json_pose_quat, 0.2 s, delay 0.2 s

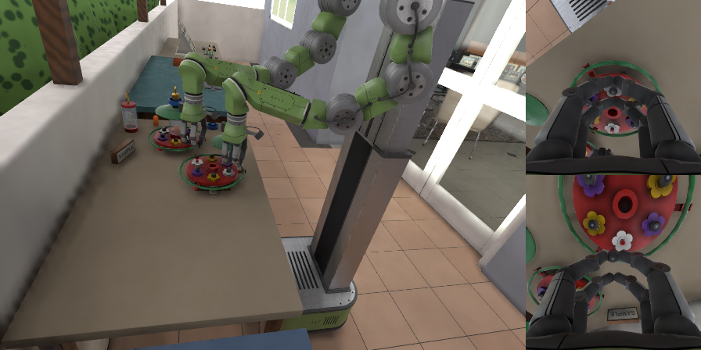R 557 -52 125, 0 0 -100, 45 89 0, 12, tips 18 -14 147, 18 14 147, -18 7 145, -18 -6 144. L 423 46 109, -4 -6 -100, 49 87 -7, 0, tips 18 6 146, 18 -7 146, -18 -6 145, -18 7 146. Base. Camera 544 878 611, -22 -81 -54, -97 18 13
{"right": {"position": [0.557, -0.052, 0.125], "rotation": [0.001, -0.231, -0.973, 0.002], "gripper": 0.012, "thumb": [0.018, -0.014, 0.147], "index": [0.018, 0.014, 0.147], "middle": [-0.018, 0.007, 0.145], "ring": [-0.018, -0.006, 0.144]}, "left": {"position": [0.423, 0.046, 0.109], "rotation": [0.010, -0.254, -0.967, 0.031], "gripper": 0.000, "thumb": [0.018, 0.006, 0.146], "index": [0.018, -0.007, 0.146], "middle": [-0.018, -0.006, 0.145], "ring": [-0.018, 0.007, 0.146]}, "base": [0.000, 0.000, 0.000]}

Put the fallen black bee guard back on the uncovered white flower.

{"right": {"position": [0.561, -0.030, 0.125], "rotation": [-0.002, -0.103, -0.995, 0.000], "gripper": 0.000, "thumb": [0.018, -0.008, 0.145], "index": [0.018, 0.005, 0.143], "middle": [-0.018, 0.005, 0.144], "ring": [-0.018, -0.004, 0.144]}, "left": {"thumb": [0.018, 0.004, 0.145], "index": [0.018, -0.004, 0.144], "middle": [-0.018, -0.003, 0.145], "ring": [-0.018, 0.003, 0.145]}}
